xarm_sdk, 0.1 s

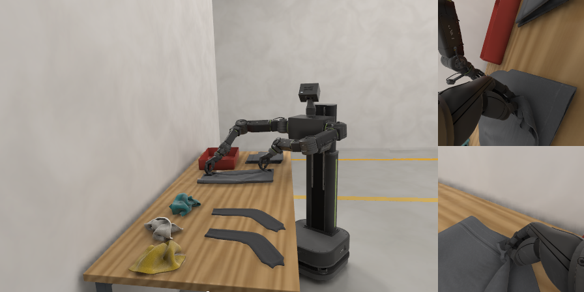R 643 -412 29, 38 31 -87, 63 -77 0, 0, tips 10 44 100, 19 47 104, 4 52 106, -11 45 102, -23 46 92. L 363 -175 28, 38 13 -92, -34 94 0, 0, tips 17 -41 102, 20 -51 106, 3 -47 105, -10 -43 102, -23 -44 92. Base. Camera 2014 1122 676, -67 -70 -22, -71 70 -6
right.set_servo_cartesian([643.5, -411.9, 28.5, 180.0, -29.2, 39.4])
right.set_gripper_position(0)
right.move_thumb(9.8, 44.1, 100.0)
right.move_index(18.9, 47.0, 104.4)
right.move_middle(4.0, 52.0, 105.8)
right.move_ring(-10.8, 44.6, 101.8)
right.move_little(-23.3, 46.3, 91.6)
left.set_servo_cartesian([363.1, -174.9, 27.7, -179.8, 23.6, -160.3])
left.set_gripper_position(0)
left.move_thumb(16.9, -40.8, 101.6)
left.move_index(19.8, -51.4, 106.0)
left.move_middle(3.3, -47.5, 104.8)
left.move_ring(-10.5, -42.8, 102.1)
left.move_little(-23.1, -44.4, 92.1)
base.move(0.0, 0.0, 0.0)

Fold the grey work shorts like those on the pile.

right.set_servo_cartesian([641.5, -413.7, 25.6, 180.2, -23.1, 39.3])
right.move_thumb(12.8, 31.1, 104.0)
right.move_index(17.9, 49.0, 105.4)
right.move_middle(3.0, 50.0, 104.7)
right.move_ring(-10.9, 50.6, 101.8)
right.move_little(-23.3, 52.3, 91.6)
left.set_servo_cartesian([359.4, -176.1, 23.8, -180.2, 20.5, -160.5])
left.move_thumb(12.9, -31.8, 103.6)
left.move_index(17.8, -48.4, 105.0)
left.move_middle(3.3, -48.5, 104.8)
left.move_ring(-10.5, -49.8, 102.1)
left.move_little(-24.1, -51.4, 92.1)
